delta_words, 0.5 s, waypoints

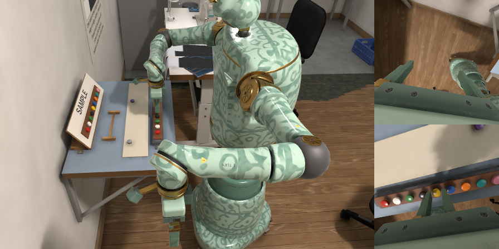R -108 810 1085, 1 100 0, -8 0 100, 25. L -15 655 421, 0 100 0, -12 0 99, 110. Base. Camera 1712, 2 64 77, 100 -3 0

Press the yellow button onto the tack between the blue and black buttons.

R left 1 up 6 close 25 L right 0 B500500500
